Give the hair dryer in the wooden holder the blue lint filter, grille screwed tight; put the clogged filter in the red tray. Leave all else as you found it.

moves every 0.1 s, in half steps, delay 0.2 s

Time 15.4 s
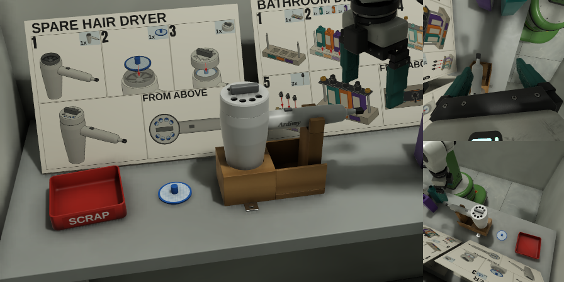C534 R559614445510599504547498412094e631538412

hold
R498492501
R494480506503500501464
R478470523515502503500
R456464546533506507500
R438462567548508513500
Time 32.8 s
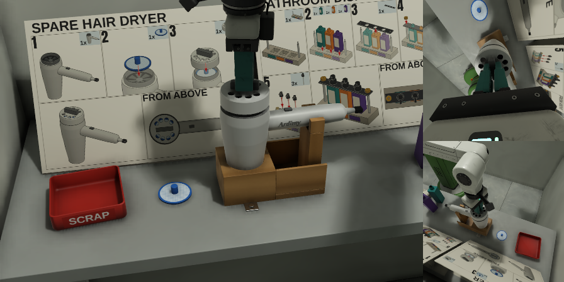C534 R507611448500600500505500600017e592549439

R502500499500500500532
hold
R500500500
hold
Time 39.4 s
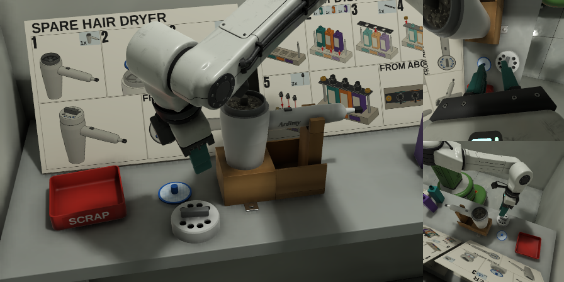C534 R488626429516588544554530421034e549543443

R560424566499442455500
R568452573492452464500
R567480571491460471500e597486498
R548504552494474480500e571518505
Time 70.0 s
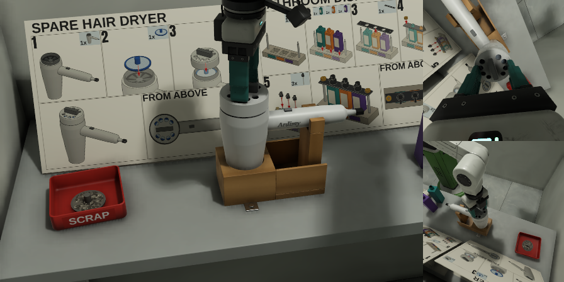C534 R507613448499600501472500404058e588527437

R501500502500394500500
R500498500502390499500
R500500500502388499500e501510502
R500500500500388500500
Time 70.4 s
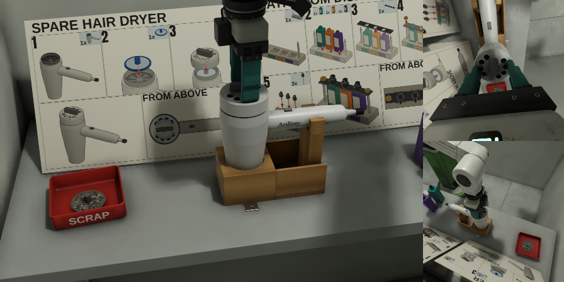C534 R507613449499600500541501409058e589530438

R500500500500388500500e501508502
R500500500502388499500
R500500500502386499500
R500500500500386500500e503508501
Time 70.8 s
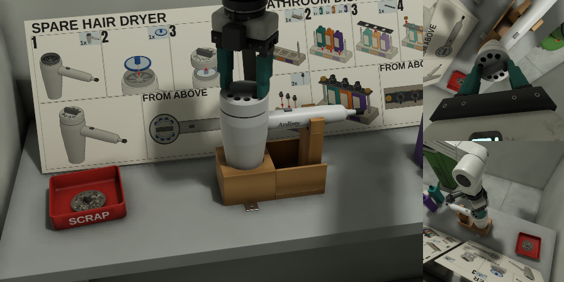C534 R507613449499600500595501469058e590532438

R500498500500388500500
R500498500502388499482
R500500500502388499500e503508501
R502500499500390500460
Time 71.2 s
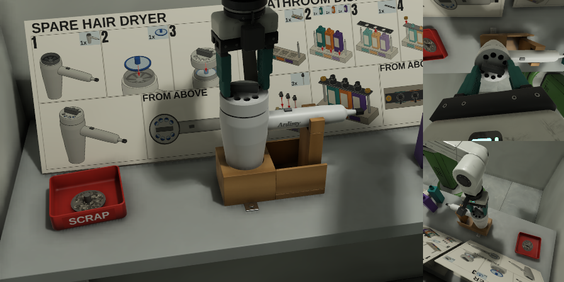C534 R507613449500600500587500550058e590535438

R502500499500404500460e500504500
R500500500500424500460
R500498500500458500460
R500498500500486500460
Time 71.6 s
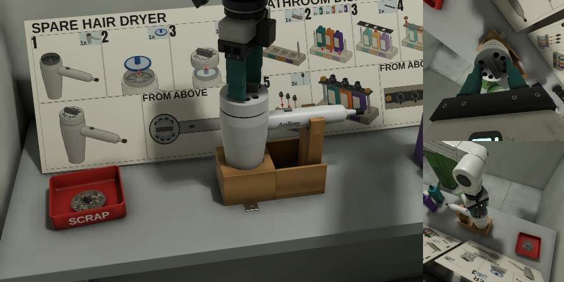C534 R507613449500600500534500594043e591536438

R500500500500498500466
hold
hold
hold
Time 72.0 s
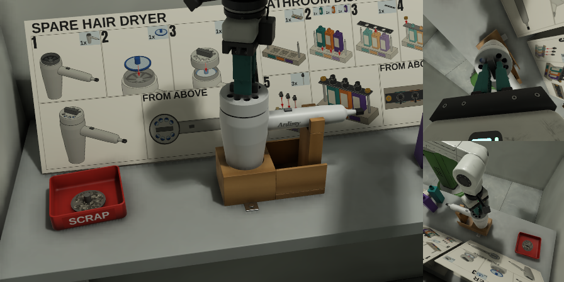C534 R507613449500600500528500596011e591536438

R500500500500524500500
R500500500500550500500
R500500500500578500500e497490499
R500500500500600500500
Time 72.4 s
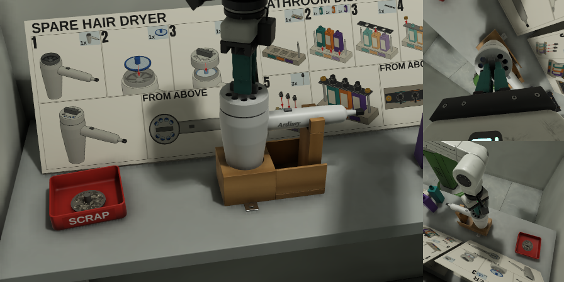C534 R507613449500600500544500590011e591536438

R500500500500610500500e497490499
R500500500500612500500
R500500500500612500500e499488498
R500500500500612500500
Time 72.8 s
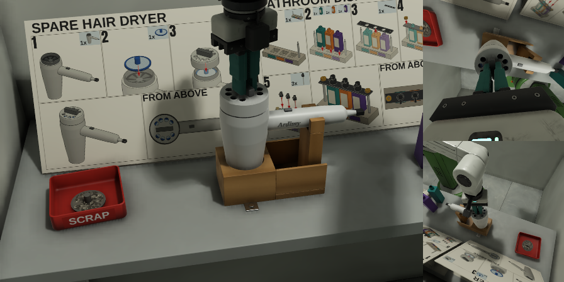C534 R507613449500600500594500533011e590534438

R500500500500612500500e499488498
R500500500500612500500
R500500500500614500500e495486498
R502500499500612500500
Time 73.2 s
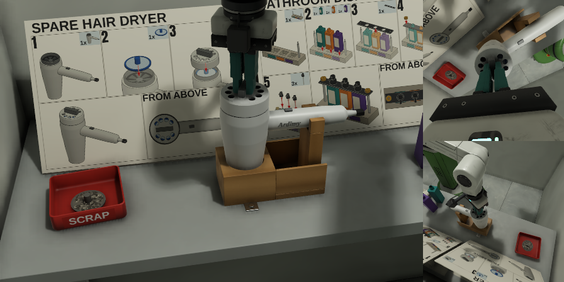C534 R507613449500600500593500462011e590533438

R502500499500604500500
R502500499500596500500e499490498
R500500500500584500500
R500500500500572500500
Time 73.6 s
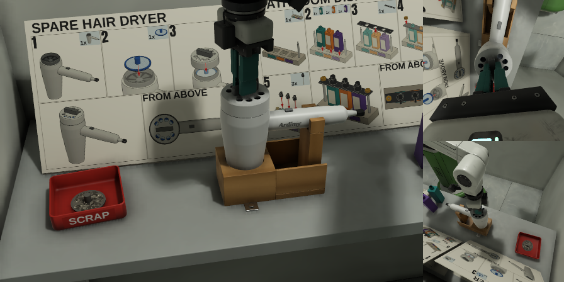C534 R507613448500600500530500405011e589530438

R500500500500558500500e497494499
R500500500500546500500
R500500500500538500500
R500500500500532500500
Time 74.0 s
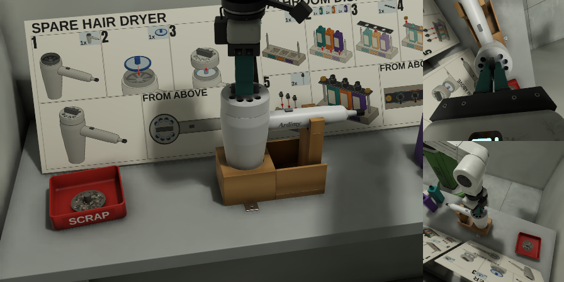C534 R507613449500600500486500401011e588529437

R500500500500528500500e499492498
R502500499500524500500
R502500499500518500500
R502500499500514500500
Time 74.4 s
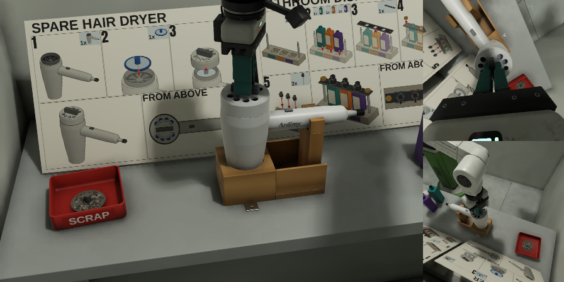C534 R507613449500600500467500406011e588528437

R500500500500512500500
R500500500500510500500
R500500500500500500500
hold
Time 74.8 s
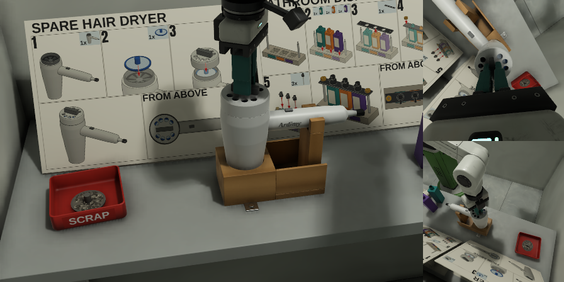C534 R507613449500600501461500408011e588528437

hold
R500500500500500500500
hold
R500500500500500500533
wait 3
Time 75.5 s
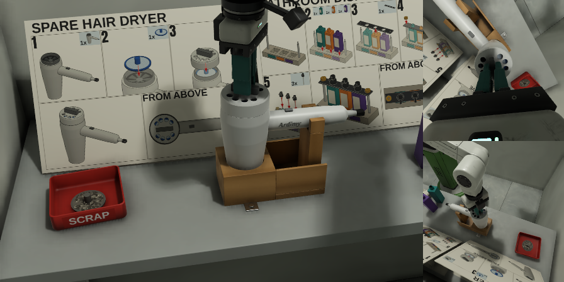C534 R507613449500600501462500407011e588528437

hold
hold
hold
hold
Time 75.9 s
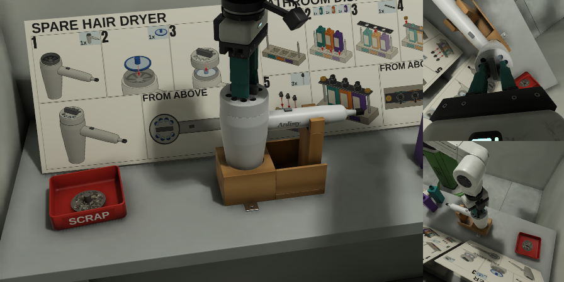C534 R507613449500600501462500407038e588528437

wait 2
R502496499
R502486499
R497472499
R486458499506500506500
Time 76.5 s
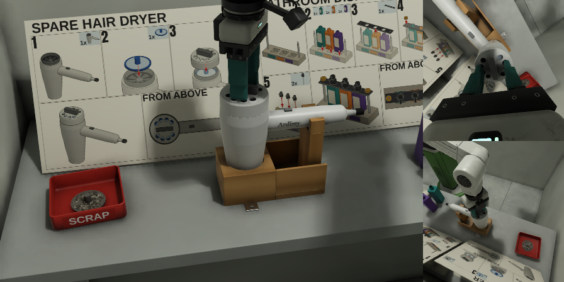C534 R507613449500600501462500408044e588527437

R469450496516500514500e511492494
R439458496533500528500e510518502
R415470493545500537500e500532509
R411474491547500541500e489536513
